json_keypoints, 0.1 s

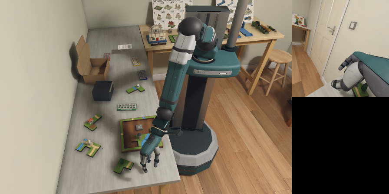R 679 -254 89, 45 9 -89, 66 -70 26, 23, tips 15 20 124, 15 73 125, 6 44 74. Base. Camera 1085 -210 863, -73 -10 -67, -11 99 -3
{"arm": {"points": [625.4, -264.6, 195.8, 664.8, -238.5, 83.4, 693.5, -268.7, 94.7], "thumb": [14.6, 20.4, 124.4], "index": [15.3, 73.4, 125.5], "middle": [6.3, 43.8, 73.8]}, "base": [0.0, 0.0, 0.000]}

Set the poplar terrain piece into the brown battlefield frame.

{"arm": {"points": [615.3, -329.8, 201.7, 643.6, -303.0, 86.2, 670.6, -335.4, 93.2], "thumb": [14.7, 20.3, 124.4], "index": [15.3, 73.5, 125.4], "middle": [6.2, 43.7, 73.7]}, "base": [0.1, 0.0, 0.000]}
